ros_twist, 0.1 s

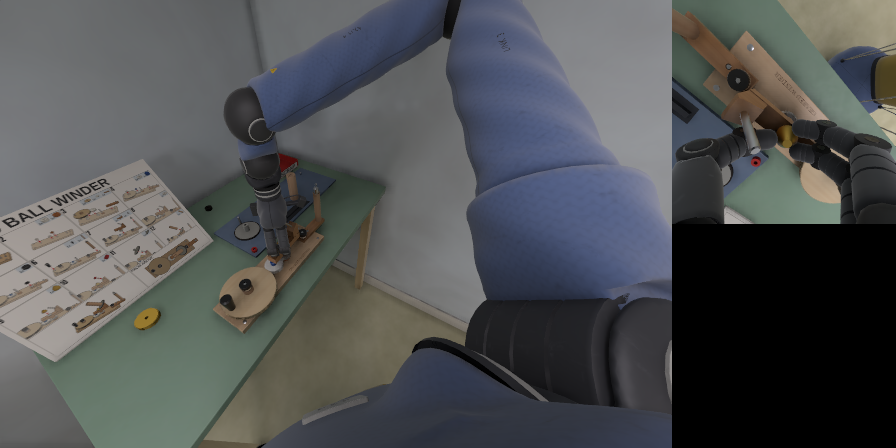R 575 -90 80, -1 1 -100, -96 27 1, 15, tips 0 -19 158, 15 18 160, -15 17 160. Base. Camera 128 -41 578, 63 -32 -70, -45 -89 0

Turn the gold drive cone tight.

twist: {linear: {x: -0.006, y: 0.005, z: 0.002}, angular: {x: 0.00, y: 0.00, z: 1.53}}
gripper: {position: 0.019}
thumb: {thumb_x: 0.000, thumb_y: -0.014, thumb_z: 0.002}
index: {index_x: 0.000, index_y: 0.016, index_z: 0.002}
middle: {middle_x: 0.000, middle_y: 0.012, middle_z: 0.002}
cmd_vel: {linear: {x: 0.000, y: 0.000}, angular: {z: 0.00}}
